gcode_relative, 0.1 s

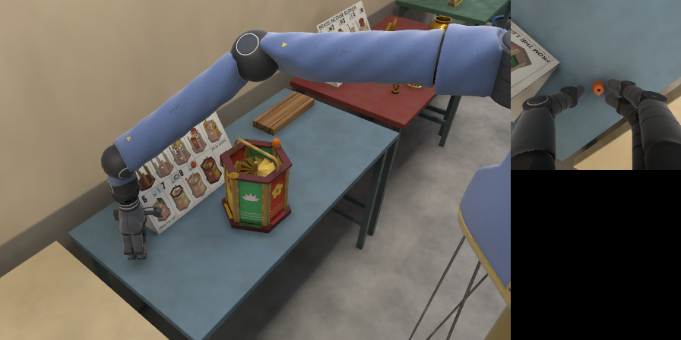R 926 -462 31, 0 0 -100, 8 100 0, 35, tips 0 -30 177, 15 28 178, -15 28 178. Base. Camera 665 435 1078, -8 -75 -65, -99 11 0

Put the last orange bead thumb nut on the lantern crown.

G91 G1 X0.1 Y0.3 Z-0.5 A0.0 B0.0 C0.0 S26.3
M100 (thumb) 0.0 1.0 0.0
M100 (index) 0.0 -1.0 0.0
M100 (middle) 0.0 -1.0 0.0
